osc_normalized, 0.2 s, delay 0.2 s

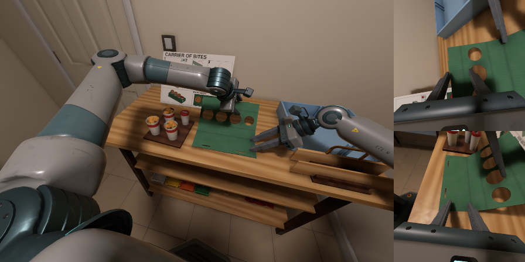R 586 -28 20, -6 67 -74, 100 9 0, 50. L 712 86 107, 69 -24 -68, -72 -15 -67, 59. Camera 129 35 458, 66 31 -68, 42 -91 0

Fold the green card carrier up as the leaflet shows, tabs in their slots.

[0.001, 0.002, 0.002, 0.000, 0.000, 0.000, 0.22, 0.062, 0.014, -0.093, -0.044, 0.206, 0.004, 0.17]
